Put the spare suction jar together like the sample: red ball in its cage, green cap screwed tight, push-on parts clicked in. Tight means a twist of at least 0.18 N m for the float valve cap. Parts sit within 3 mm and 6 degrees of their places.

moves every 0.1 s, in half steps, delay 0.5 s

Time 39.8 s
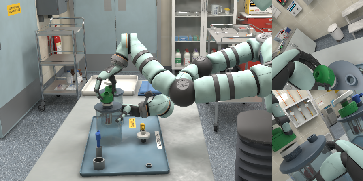C518 R474629572425521438436500577081t513492604i518596600m503595602e570598630 L472606567500600500582500557039t513487605i518435605m503435606e538592530

hold
hold
L507500500498500499500
L510504499498500496500
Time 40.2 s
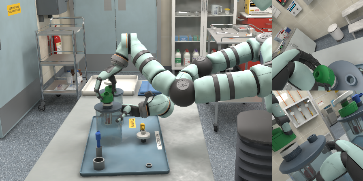C518 R474629572425521438436500577081t513492604i518596600m503595602e570598630 L472606567500600500582500557039t513487605i518435605m503435606e538592530

L509506501
L506506501
L504508500
L504508500
L504508500t500485497m501506498
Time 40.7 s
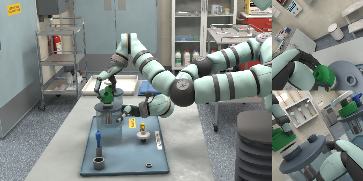C518 R474629571425521438436500577081t513492604i518596600m503595602e570598631 L472606567500600499582500557039t513487605i518435605m503435606e538592530

L506510501
L506504501500504500500
L503498502499514502500
L504498500500540500500t500483497i499511498m501507498
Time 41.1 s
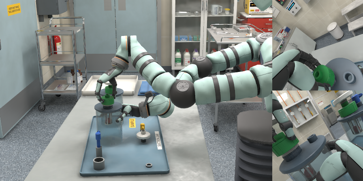C518 R474629571425521438436500577081t513492604i518596600m503595602e570598631 L473609567502600499582499557039t513487605i518435605m503435606e538594530

L506498501500568500500t501480496i499512498m501508498
L504498500500590500500t501478496i499513498
Rt499517503i500490504m500492502 L505498499500606500500
L505498499500614500500
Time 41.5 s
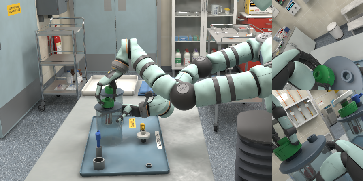C518 R474629571425521437436500577081t513492604i518596600m503595602e570598631 L473611567502600499583499556039t513487604i518435605m503435605e538595529

L503498499500614500500
L503498499503614499500
L503498499503614499500e493494524
L501498498500614500500
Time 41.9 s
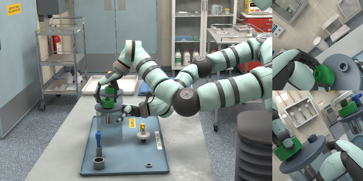C518 R475629571425521438436500577081t513492604i518596600m503595602e570598631 L473611567501600498599499513039t512487604i517435605m504435605e540597518

L500498500500610500500
L502498501502592501500
L503498502502568501500
L504498500500538500500
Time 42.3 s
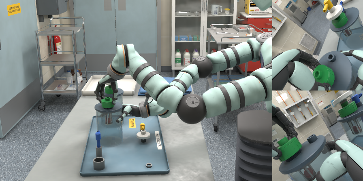C518 R475629571425521438436500577081t512491603i518596600m503595602e570598631 L473611566499600498567499426039t513486605i517435605m504435605e541599513

L506498501
hold
hold
hold
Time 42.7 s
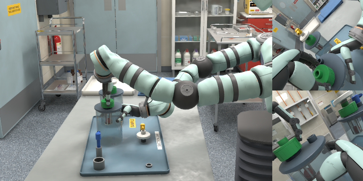C518 R474629571425521438436500577081t513491604i518596600m503595602e570598630 L473611566498600500505500400039t514486605i517435605m504435605e538590523

L506498501499496502500t499489498i500507499m500504499
L506498501499494502500t500501500i500501500m500501500
Li500499500m500499500
Lt500501500i500498500m500498500
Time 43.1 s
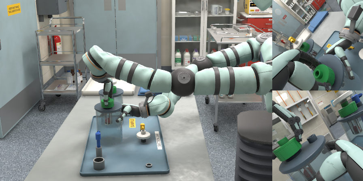C518 R474629571425521438436500577081t513491604i518596600m503595602e570598630 L473611566498600500488500401039t514486605i518435606m504435605e537583529

R503496502 L504498500498498499500t500501500i499497500m500497500
L504496500500492500500t500502500i499497500m500497500
L504490500500466500500t499506500i500495500m500495500
L504484500500436500500t499504500i500497500
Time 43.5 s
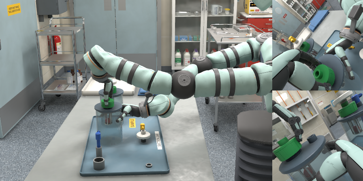C518 R475629571425521438436500577081t513491604i518596600m503595602e570598631 L473611566497600500490500401040t514487605i518434606m504435605e537585527

L506486501502414501500m500498500
L506492501502400501500
L503496502502394501500e515530462
L502496504502392501500
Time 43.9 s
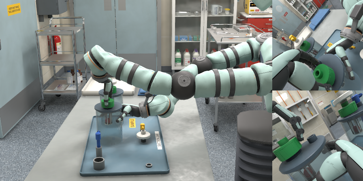C518 R474629571425521437436500577081t512491604i518596600m503595602e570598631 L473611566498600500493499400045t514489605i517431606m504432605e537586526

L503496506502392501500
L502496504502392501500
Rt499518503i499491503m501491501 L502496501503390502500
L502494501503390502500
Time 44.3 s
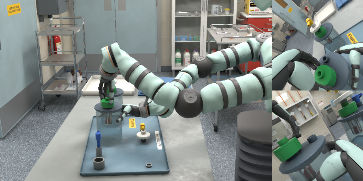C518 R474629571425521438436500577081t512491604i518596600m503595602e570598631 L473610566498600498552499415052t513493605i517428606m504429605e540597513

L502494504503392499500
L502496504503394499500
L503496502500412500500
L504496500498436499500
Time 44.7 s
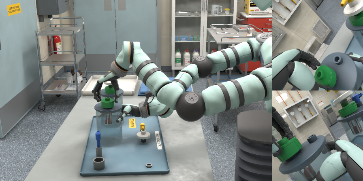C518 R474629571425521437436500577081t512491604i518596600m503595602e570598631 L473610566499600498598500480052t513493605i517428606m504429605e541597512

L506496501500464500500
hold
hold
hold
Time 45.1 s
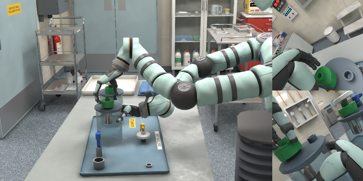C518 R474629571425521437436500577081t512491604i518596600m504595602e570598630 L472609566500600500581500558052t513493605i517428606m504429605e538592527

hold
hold
L509494501e500508507
L511494502e501508505
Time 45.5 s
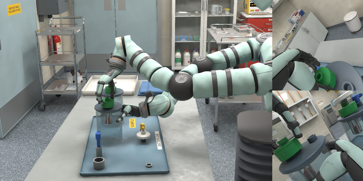C518 R474629571425521437436500577081t512491604i518596600m504595602e570598630 L472609566499600500560500580052t513493605i517428606m504429605e538589536

hold
hold
L507502500500502500500t499499500m500501500
L505508499500506500500t499494500i500506500m500507500
L505506499t500489500i500511500m500511500
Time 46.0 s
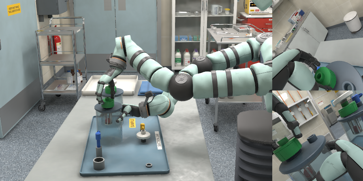C518 R474629571425521437436500577081t512491604i518596600m504595602e570598631 L472609566500600500560500580052t513493605i517428606m504429605e538591536

Rt500518503i500492503m499491502 L507500500500508500500t500493500i500508500m500504500
L506496501500532500500i500501500
L506496501500562500500t500488498i500504499m500501499
L506498501500586500500t501481496i500509498m500505498
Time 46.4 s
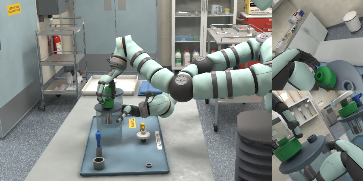C518 R474629571425521437436500577081t512491604i518596600m504595602e570598631 L472610566499600500561500580052t513493605i517428606m504429605e538591536

L504498500500602500500i500511498m500506498
L504496500500610500500t501480495i500515497m500510498
L503496502500610500500t500480496
L503496502501610498500
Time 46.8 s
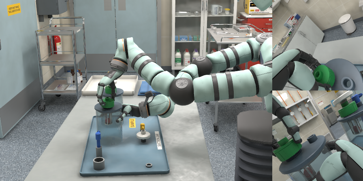C518 R474629571425521437436500577081t512491604i518596600m503595602e570598631 L473611566500600500575500567042t513488605i517434606m504434605e538594528

L503496502503608499500
L505496503502608501500
L506496501500610500500
L504496500500610500500
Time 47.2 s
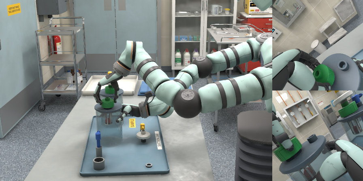C518 R475629571425521438436500577081t512492604i518596600m503595602e570598631 L473611566500600499600500496039t513486604i518434605m503435605e541598513

L503496502502606501500
L505496503502588501500
L506496501499566502500
L508496502497536501500
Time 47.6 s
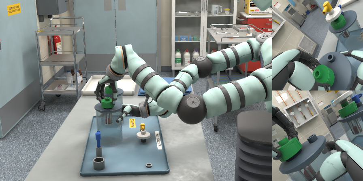C518 R475629571425521438436500577081t512491604i518596600m503595602e570598631 L473611566500600500572500431039t512486604i518435605m503435605e542599510

hold
hold
L507496500499500502500
hold
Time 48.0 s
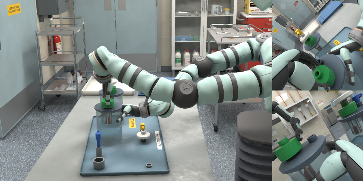C518 R474629571425521438436500577081t512491604i518596600m503595602e570598631 L473611566501600501498501400039t512487605i518435605m503436605e537585527

L506496501
Lt502478495i499512498
hold
Lt502483497i499509499m500506499
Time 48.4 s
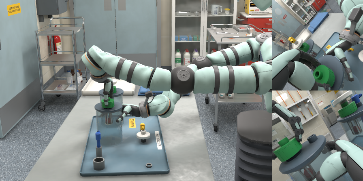C518 R475629572425521438436500577081t512492604i518596600m503595602e570598631 L473611566501600500488500401039t512487605i518436605m503436605e537582529

L506496501500496500500t501494500i500503500m500502500
L506496501500494500500t500501500i501500500m500499500
Lt500501500i501499500m500499500
Lt500501500i500498500m500498500
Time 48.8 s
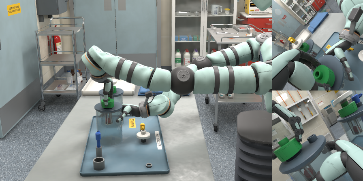C518 R474629572425521438436500577081t512492604i518596600m503595602e570598631 L473611566501600500488500401039t512487605i517435605m503436605e537582529

L507496500500498500500t500502500i500497500m500497500
L507496500500490500500t500505500i500495500m500494500
L504490500500464500500t501504500
L504484500500436500500t501502500
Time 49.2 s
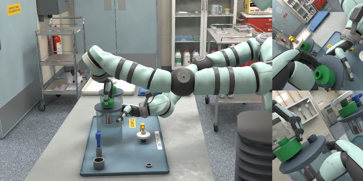C518 R474629571425521437436500577081t512492604i518596600m503595602e570598631 L473611566501600500490500401042t512489605i518435605m503435605e537583529

L505488499500412500500e518558434
Rt499517503i500492503m501490502 L504494500500394500500e520548442
L503496502500388500500
L504496505502388501500
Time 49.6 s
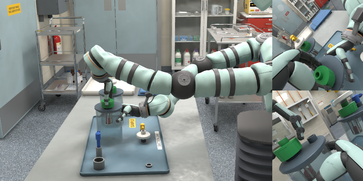C518 R474629571425521437436500577081t512492604i518596600m503595602e570598631 L473611566501600500497500400049t512492605i518431605m503431605e537585527

L504496505502388501500
L502496504500388500500e490488529
L502494501500386500500
L502496501500386500500
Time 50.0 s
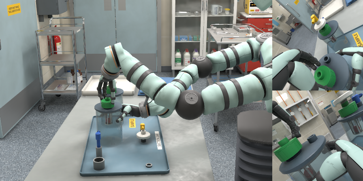C518 R474629571425521437436500577081t512491604i518596600m504595602e570598631 L473610566501600499571499429052t513494605i518429605m503428605e541597510

L502496501499386502500
L503496502497390501500
L504494505498410499500e495452580
L505494503498434499500e497442556
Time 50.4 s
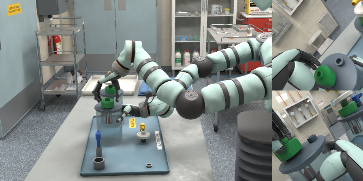C518 R474629571425521437436500577081t512491604i518596600m504595602e570598631 L473610566501600500600499508052t513494605i518429605m503428605e540595514

L505494499499462502500
hold
hold
hold
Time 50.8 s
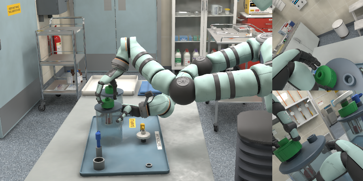C518 R474629571425521437436501577081t512491604i518596600m504595602e570598631 L473610567500600500565500576052t513494605i518429605m503428605e537587531

L507502500501504498500t500498500i500503500m500503500e499498497
L505508499501506498500t500492500i500508500m500508500e500500493
L505506499t500489500i500511500m500511500e500500496
L504500500500508500500t500490500i500505500m500505500e500496493
